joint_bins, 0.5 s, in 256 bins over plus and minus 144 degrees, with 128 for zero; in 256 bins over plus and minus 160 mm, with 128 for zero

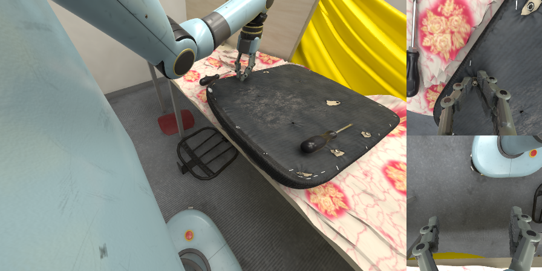R joints -24 0 133 0 -106 0, 217 -242 743, 0 0 -100, 0 100 0, 104. L joints 37 22 70 19 -105 -167, 546 425 818, 0 0 -100, 36 -93 0, 10. Torso joints 434. Camera 116 63 1104, 34 52 -78, 83 -55 0

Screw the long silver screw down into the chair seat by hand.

128 128 128 128 128 128 255 128 128 128 128 128 156 39 128
